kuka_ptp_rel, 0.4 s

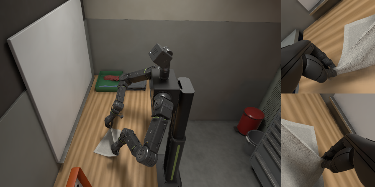R joints 63 26 -98 106 29 -64 69, 447 12 129, -6 -3 -100, 90 44 -7, 0, tips 12 33 105, 18 43 106, 3 46 108, -11 39 102, -24 40 92. L joints 35 60 -81 125 11 -73 94, 379 223 95, -7 -3 -100, -96 -26 8, 0, tips 13 -27 105, 18 -40 105, 3 -39 106, -11 -38 102, -23 -40 92. Torso joints 859. Base. Camera 240 1085 1254, -2 -81 -59, -100 1 2

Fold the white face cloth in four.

R: PTP_REL {A1 -0.11, A2 0.66, A3 -0.60, A4 1.45, A5 -1.34, A6 -0.75, A7 1.51}
L: PTP_REL {A1 -0.13, A2 0.03, A3 -0.38, A4 0.51, A5 -1.04, A6 -0.18, A7 -0.37}
